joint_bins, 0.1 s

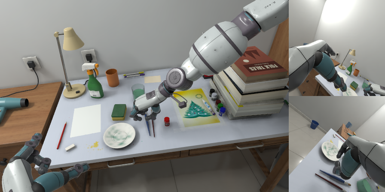R joints -7 135 17 115 -11 -2 115, 748 -244 87, 22 6 -97, 70 69 20, 3, tips 24 42 134, 27 75 135, 9 54 93. L joints 62 30 -3 137 43 -66 64, 689 125 326, 43 -79 -43, -87 -23 -43, 83, tips 21 14 152, 22 -126 154, 8 -54 93. Torso joints 285. Camera 327 188 713, 53 -57 -63, -77 -63 -8

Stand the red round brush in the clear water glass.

127 130 126 127 108 125 159 6 128 128 128 128 128 128 128 128 128 128 128 128 128 128 128 128 180 128 128 128 128 128 128 128 128 128 128
